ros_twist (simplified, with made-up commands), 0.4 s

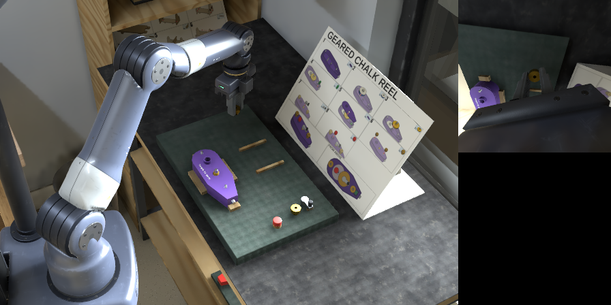R 493 382 101, 0 0 -100, 78 63 0, 22. Base. Camera 206 -934 1273, 14 69 -71, 98 -20 0

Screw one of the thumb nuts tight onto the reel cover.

twist: {linear: {x: -0.129, y: -0.126, z: 0.038}, angular: {x: 0.01, y: -0.01, z: 1.45}}
gripper: {position: 0.014}
cmd_vel: {linear: {x: 0.000, y: 0.000}, angular: {z: 0.000}}
